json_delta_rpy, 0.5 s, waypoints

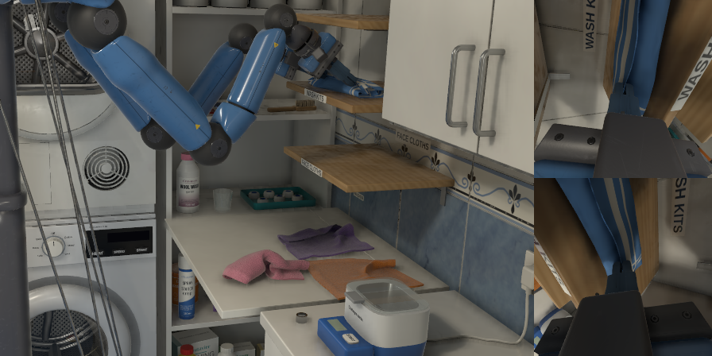R 674 -144 478, 80 -3 -60, 60 -2 80, 2. L 668 2 477, 93 -4 -37, -37 1 -93, 2. Base. Camera -123 -1687 677, 35 90 -25, 94 -35 3

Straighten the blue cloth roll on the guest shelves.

{"right": {"position": {"x": -9.5, "y": -0.4, "z": 5.4}, "rotation": {"roll": -0.2, "pitch": -3.0, "yaw": 0.0}}, "left": {"position": {"x": -8.5, "y": -0.4, "z": 3.5}, "rotation": {"roll": 0.1, "pitch": 0.3, "yaw": 0.5}, "grip": 0.03}, "base": {"forward": -0.3, "left": -0.1, "turn_left": 0.0}}
